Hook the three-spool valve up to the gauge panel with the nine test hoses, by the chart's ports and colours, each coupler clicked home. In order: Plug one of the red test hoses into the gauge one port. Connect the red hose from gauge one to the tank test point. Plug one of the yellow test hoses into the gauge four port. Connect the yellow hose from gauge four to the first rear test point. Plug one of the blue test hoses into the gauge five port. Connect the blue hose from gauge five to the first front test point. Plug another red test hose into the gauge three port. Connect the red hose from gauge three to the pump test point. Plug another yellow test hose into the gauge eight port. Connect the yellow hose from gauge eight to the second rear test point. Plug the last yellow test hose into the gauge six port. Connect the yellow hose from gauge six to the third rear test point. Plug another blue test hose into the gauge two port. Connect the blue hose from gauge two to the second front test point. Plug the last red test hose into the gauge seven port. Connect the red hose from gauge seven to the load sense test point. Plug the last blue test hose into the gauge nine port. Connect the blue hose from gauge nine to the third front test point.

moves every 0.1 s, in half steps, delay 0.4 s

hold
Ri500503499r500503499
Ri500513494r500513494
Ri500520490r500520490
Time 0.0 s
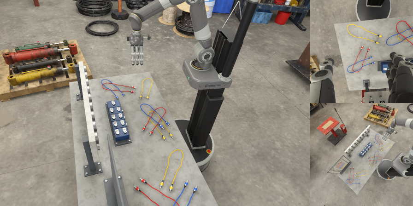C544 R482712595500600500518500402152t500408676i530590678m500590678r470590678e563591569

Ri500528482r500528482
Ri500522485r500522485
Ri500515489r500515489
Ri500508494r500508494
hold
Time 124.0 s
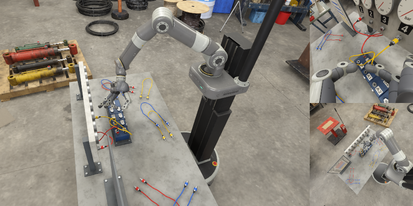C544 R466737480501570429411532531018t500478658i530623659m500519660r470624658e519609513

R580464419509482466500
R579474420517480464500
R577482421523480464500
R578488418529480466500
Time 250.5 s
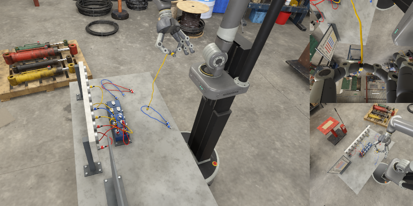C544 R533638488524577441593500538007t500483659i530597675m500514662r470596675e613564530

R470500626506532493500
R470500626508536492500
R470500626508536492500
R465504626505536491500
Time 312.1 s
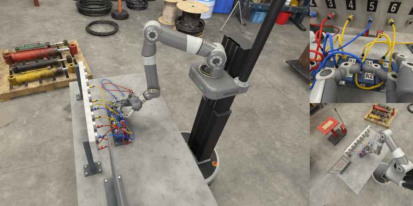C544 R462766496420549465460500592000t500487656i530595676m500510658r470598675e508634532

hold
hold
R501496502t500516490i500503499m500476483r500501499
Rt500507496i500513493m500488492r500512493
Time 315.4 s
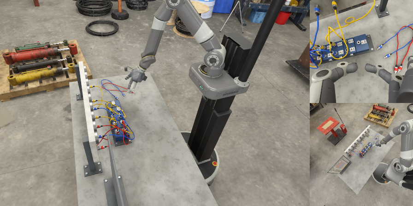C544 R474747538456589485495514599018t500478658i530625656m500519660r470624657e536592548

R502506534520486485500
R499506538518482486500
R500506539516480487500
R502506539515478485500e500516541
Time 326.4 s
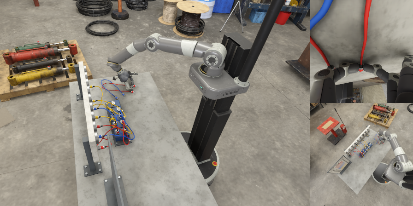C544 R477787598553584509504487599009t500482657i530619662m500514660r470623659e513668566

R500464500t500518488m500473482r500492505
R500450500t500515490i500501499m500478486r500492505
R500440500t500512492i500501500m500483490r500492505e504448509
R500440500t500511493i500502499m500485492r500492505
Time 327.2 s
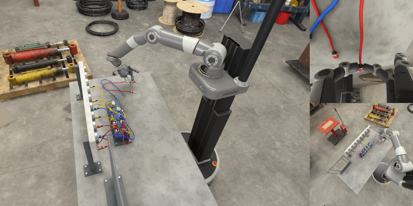C544 R477773598553584510504486599008t500482658i530603673m500513660r470604672e514655567

Rr500497501
hold
Ri500499500r500496501
hold
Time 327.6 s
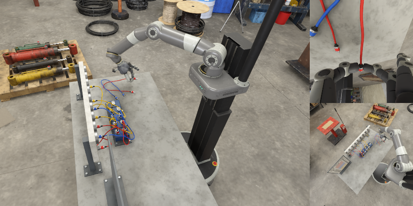C544 R477767598553584510504486599008t500482658i530606671m500513661r470599675e514648567

R492486501i500498501
R479460502i500495502
R461432506500492500500
R446410506499480498500i500495502
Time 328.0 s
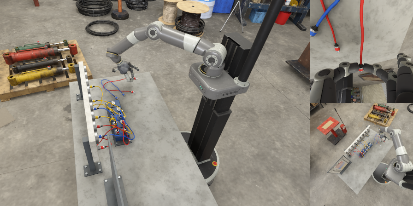C544 R477767598553584510504486599008t500482658i530606671m500513661r470595676e514648567

R433400505498468496500i500494503
R426404506498454494500t500511493i500494503m500483490
R423410507498444494500t500513492m500480488
R421414508499440494500t500515490m500477485
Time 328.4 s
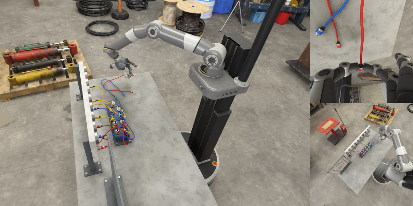C544 R471756599553584512499486599008t500482658i530601673m500513661r470594676e514646565

R421416508499438494500t500517489m500475483
R423416507499438494500t500519487m500472480
R427412508501440493500m500471480
R431408508501440493500
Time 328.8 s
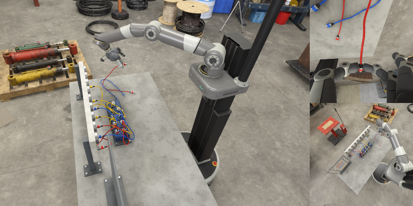C544 R454735601548583529464489593008t500482658i530595676m500513661r470594676e511644556

R438404507502438495500
R447398508502438495500e519414494
R457392506502438495500
R463388505503438497500
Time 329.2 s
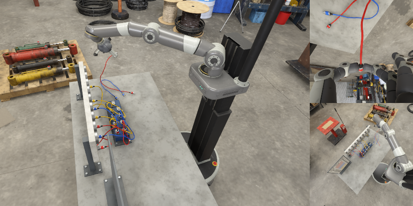C544 R437716603534581547426492566008t500483658i530595676m500513661r470594676e509644549

R471386504503440497500
R477384501504440498500
R484382503504440498500
R490380502506442498500
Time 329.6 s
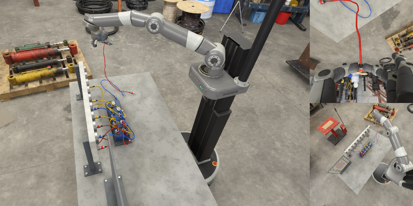C544 R425693605512580559403496525008t500482658i530595676m500513661r470594676e512628546

R492380501504452498500e564432518
R494382501502464499500e549454518
R497396503502476499500
R499416503500488500500
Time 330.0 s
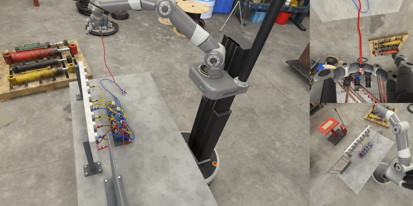C544 R420667606486578561402499478008t500482658i530595676m500513661r470594676e525605547

R516444502500494500500
R546476506
R584492513502496495500
R611496515504490489500
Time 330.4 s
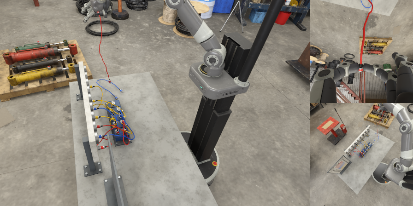C544 R419643606471577558411501455008t500482658i530595676m500513661r470594676e535593550

R624498514506482484500
R628502510510474478500
R622514499515470474500
R606540478519468472500
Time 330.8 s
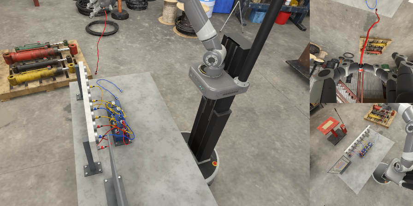C544 R431638608471576557413504451008t500482658i530595676m500513661r470594676e546584549

R572568456520468472500
R525590437521466473500
R490600426522466475500e476508500
R475602422525466478500
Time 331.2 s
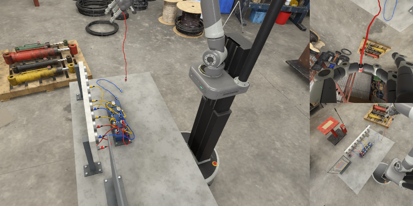C544 R458640609470575559427522435008t500482658i530595676m500513661r470594676e570570543

R469600420526466480500
R470598417528466484500
R471600419530466485500
R472600421531464486500
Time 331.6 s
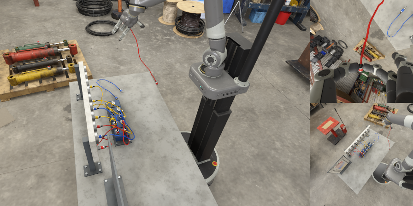C544 R463660595468570564452546425008t500482658i530595676m500513661r470594676e574568538

R471598419531464491500t500518487i500499500m500474482r500500501e415546485
R473598418533464495500t500520486m500472480e408556479
R474600420533464496500
R472600421531464497500i500501500
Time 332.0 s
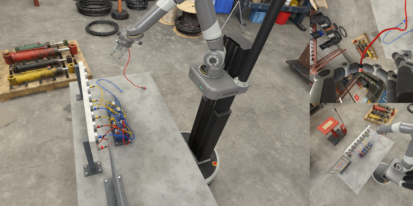C544 R456681577459560569480568429008t500482658i530595676m500513661r470594676e560573538

R472600421530466500500t500519486
R472600421529470502500
R469600420523474503500e422608431
R467602418516482502500e434610437
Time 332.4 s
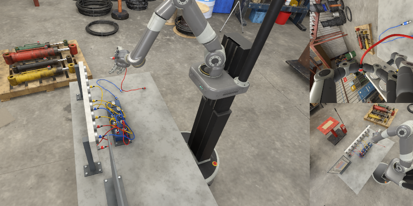C544 R449703559443545568501584445008t500483658i530594677m500514661r470594677e540585532

R463600425510490502500e447610438
R460596428e459606446
R457582440e469596463
R452562464t500520487m500469477r500500499e478574484
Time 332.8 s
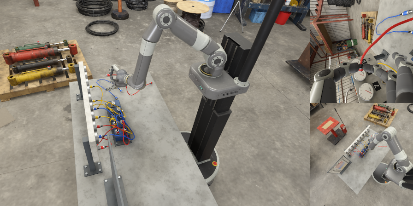C544 R442725541429532562510592463008t500483658i530595677m500514661r470594677e521606518

R454540485
R464520498
R477508503i500499500m500470479r500502499
R489502505t500517490i500497501m500474483r500499501
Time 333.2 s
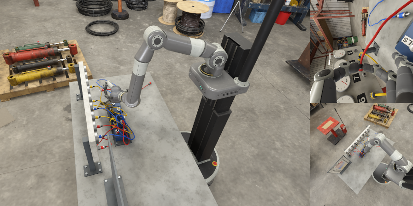C544 R433744527427529561510594467008t500483658i530595677m500514661r470593677e511629506

R494500502t500513492i500495502m500479487r500495502
R496500502t500511494m500483490r500497501
Rt500512493i500499500m500481489r500501500
R498500501t500514492i500502499m500479487
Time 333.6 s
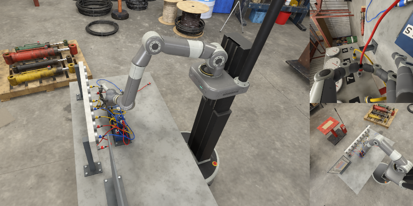C544 R426749526427530561510594466007t500483659i530594677m500514661r470593677e509637506

Rr500503499
Rt500512493m500481489
Rt500514491i500502499m500478486r500501499
R497498497t500511493i500501500m500483490
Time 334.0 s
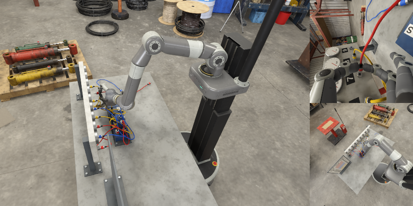C544 R426749526426530561510594466007t500483659i530590678m500513661r470591678e509637506

R491496493
R484496489t500512493i500501500m500481489
R481498491501502502500t500514491m500478486r500501500
R482498495t500516490i500501499m500476484
R487500495500502500500t500517489m500473482r500501500
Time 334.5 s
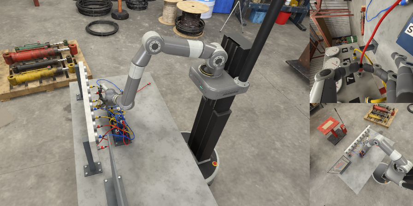C544 R425748526426530561510594466007t500483659i530594677m500514661r470593677e509637506

R489500496t500519487m500471479
R490500498t500521486m500468477
R490500498
R492500497
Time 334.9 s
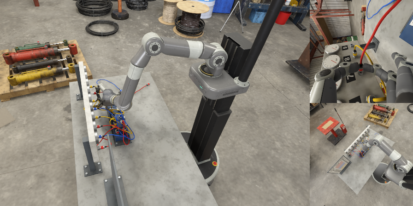C544 R422748524427530561510594466007t500483659i530594677m500514661r470594677e509638505

R489500496t500521485m500468476
R488500497
R487500495
R487500495
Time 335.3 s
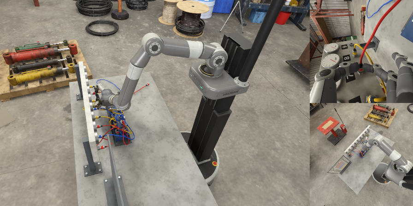C544 R420748524427530561510594466007t500483660i530595676m500513662r470594677e509639505

R485500496
hold
R489500496
hold
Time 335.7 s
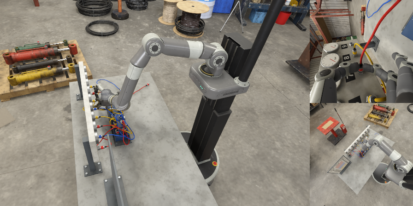C544 R419748524427530561511594466007t500483660i530595676m500513661r470594677e509639505

hold
R492500497t500520486i500502499m500470478r500503498
R497500497t500512491i500513494m500481487r500514493e497508503
R497500499t500502497i500525485m500496496r500521488
R498502501503502501500t500498498i500520488m500503498r500520488
R499504507503500501500t500498498i500516489m500504498r500519487
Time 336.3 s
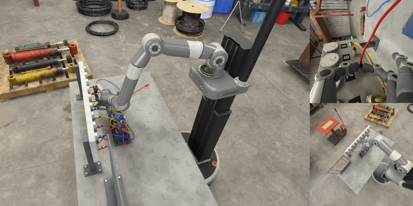C544 R419748524427530561511593466007t500483660i530595676m500513661r470594677e509640505

R499508513503500501500t500498499i500510492m500504500r500520484
R498506512502500499500i500507494m500504500r500517484
Rm500501500r500513488
Rr500507492
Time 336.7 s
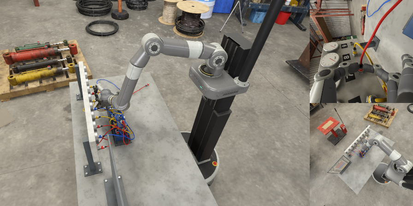C544 R419748524426530561511594467009t500482658i530616664m500514660r470613666e509640506

Rt500505500m500496500r500501498
Rr500496504
Rm500496500r500495505
Rt500504500m500495500
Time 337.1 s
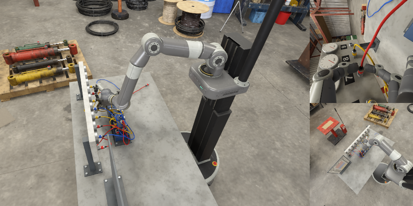C544 R419749525426530560512594467014t500481658i530624657m500518660r470629653e508640507

Rt500499500m500500501
Rt500506496i500497503m500489494r500496504
Rt500514491i500493506m500478486r500493506
Rt500519488m500471479r500493506
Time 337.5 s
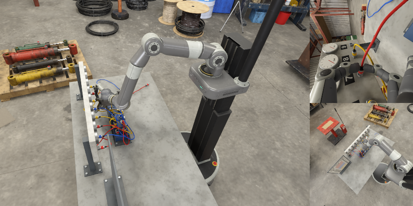C544 R419749526426530560512594467007t500484658i530624657m500515660r470626655e508640507

Ri500492506m500473481r500492506
R494500496i500492506r500492506
R491498493t500517489i500492506r500492506
R485498491i500492505r500492505
R483498490i500492505r500492505
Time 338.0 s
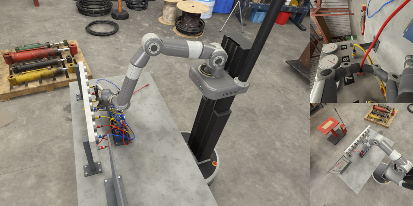C544 R419749526426530561511594468001t500486657i530619662m500511659r470620661e508640507

R480498489i500492505r500492505
R477500488i500492505r500492505
R477500488i500493504r500492505
R480500489r500493504
